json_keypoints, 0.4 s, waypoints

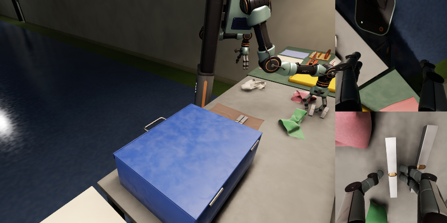R 525 -264 839, 2 -2 -100, 84 -54 2, 34, tips 0 -26 146, 12 25 146, -12 25 146. L 197 266 918, 0 0 -100, -26 97 0, 126, tips 0 75 145, 12 -74 147, -12 -74 147. Base. Camera -246 -1371 1458, -9 84 -54, 99 10 0
{"right": {"points": [523.1, -261.7, 958.5, 502.2, -249.2, 837.9, 547.6, -278.5, 839.1], "thumb": [0.0, -26.1, 145.6], "index": [11.5, 24.6, 146.4], "middle": [-11.5, 25.4, 146.3]}, "left": {"points": [197.2, 266.2, 1038.1, 178.0, 336.4, 917.9, 216.2, 195.4, 918.2], "thumb": [0.0, 75.1, 145.4], "index": [11.5, -74.1, 146.5], "middle": [-11.5, -74.1, 146.5]}, "base": [0.0, 0.0, 0.000]}

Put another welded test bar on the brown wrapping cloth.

{"right": {"points": [523.6, -262.1, 956.4, 505.2, -251.1, 835.8, 546.1, -277.5, 837.0], "thumb": [0.0, -21.1, 145.6], "index": [11.5, 20.6, 146.4], "middle": [-11.5, 21.4, 146.3]}, "left": {"points": [197.1, 266.2, 1038.1, 177.9, 336.4, 918.0, 216.1, 195.4, 918.2]}}
